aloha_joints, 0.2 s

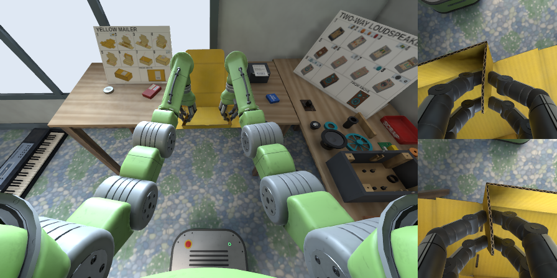R joints -9 48 22 38 63 -149 -30, 645 -95 62, -11 2 -99, -19 98 5, 0, tips 18 -5 145, 18 7 146, -18 7 146, -18 -5 145. L joints -9 43 33 29 58 -146 -40, 638 109 62, -12 3 -99, 30 95 0, 0, tips 18 5 145, 18 -6 146, -18 -5 145, -18 7 145. Torso joints 611. Base. Head 0 55. Camera 108 0 646, 57 0 -82, 0 -100 0
[-0.165, 0.756, 0.574, 0.506, 1.013, -2.557, -0.691, 0.00, 0.018, 0.005, 0.145, 0.018, -0.006, 0.146, -0.018, -0.005, 0.145, -0.018, 0.007, 0.145, -0.163, 0.831, 0.384, 0.657, 1.107, -2.598, -0.528, 0.00, 0.018, -0.005, 0.145, 0.018, 0.007, 0.146, -0.018, 0.007, 0.146, -0.018, -0.005, 0.145, 0.611, 0.000, 0.000, 0.000, 0.002, 0.961]

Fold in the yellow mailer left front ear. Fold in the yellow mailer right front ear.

[-0.077, 0.671, 0.707, 0.464, 1.078, -2.478, -0.438, 0.00, 0.018, -0.024, 0.124, 0.018, 0.039, 0.108, -0.018, 0.035, 0.112, -0.018, -0.034, 0.113, -0.238, 0.884, 0.304, 0.663, 1.035, -2.638, -0.753, 0.00, 0.018, 0.025, 0.124, 0.018, -0.035, 0.111, -0.018, -0.036, 0.111, -0.018, 0.036, 0.112, 0.611, 0.000, 0.000, 0.000, 0.002, 0.961]
